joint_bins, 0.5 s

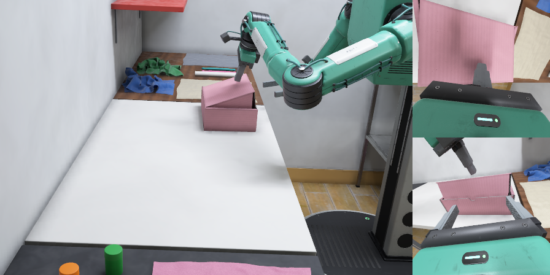R joints 19 33 -78 135 -52 -75 72, 426 -45 101, 97 23 -12, 23 -97 1, 110. L joints 67 25 -67 109 65 -90 79, 557 5 153, 21 -27 -94, 1 -96 28, 0. Torso joints 615. Base. Camera 688 1598 570, -2 -93 -38, -100 0 4

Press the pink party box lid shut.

128 131 128 129 129 131 129 255 128 128 128 132 128 126 132 1 128 128 128 128
